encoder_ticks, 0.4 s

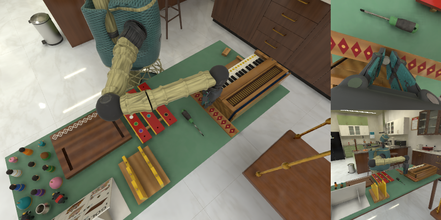R joints 135 78 53 116 101 93 166, 591 -480 118, -1 0 -100, -75 66 1, 16. Torso joints 455. Base. Camera 481 -998 890, -12 47 -87, 97 23 -1
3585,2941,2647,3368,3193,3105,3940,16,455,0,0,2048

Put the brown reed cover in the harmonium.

3613,2913,2665,3342,3233,3139,3934,0,455,0,0,2048
